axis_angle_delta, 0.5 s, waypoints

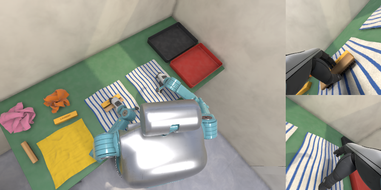R 449 -148 938, 0 0 -100, 100 0 0, 96, tips 15 -12 123, 21 106 124, 4 106 125. L 379 176 840, 20 20 -96, -85 -44 -27, 26, tips 15 -25 125, 21 -66 126, 4 -66 126. Base. Camera -17 192 1939, 36 -19 -91, -19 -97 13

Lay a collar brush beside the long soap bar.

right position: 0.0 0.0 0.0
left position: 0.0 0.1 -0.3; gripper: 1.2; thumb: 0.0 -0.1 0.0; index: 0.0 0.0 0.1; middle: 0.0 0.1 0.0
base: 0.0 0.0 0.0
